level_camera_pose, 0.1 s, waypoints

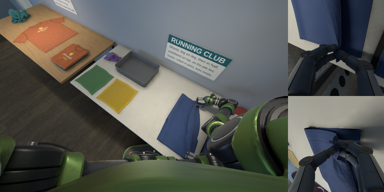R 455 873 417, -45 85 27, 69 52 -50, 0, tips 0 -5 141, 12 9 145, -12 9 145. L 299 859 9, -38 87 32, 71 49 -51, 0, tips 0 5 141, 12 -6 144, -12 -7 144. Base. Camera 1720, 0 87 48, 100 0 0
R614718354455585527569552450000t500500500i500500500m500500500 L575715252462587532571549449000t500500500i500500500m500500500 B500500500

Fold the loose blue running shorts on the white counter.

R615720354455584531568554450000t500520488i500478489m500479489 L575718251465587534572549450000t500478486i500518490m500518490 B500500501
